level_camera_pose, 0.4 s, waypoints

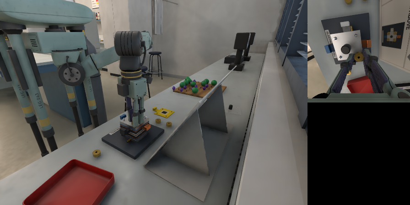R -71 273 463, 0 100 0, 73 0 -68, 26. Base. Camera 386, 0 42 91, 100 1 0
R482568366500600500573500432026 B500500500

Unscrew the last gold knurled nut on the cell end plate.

R482568366500600500495500400039
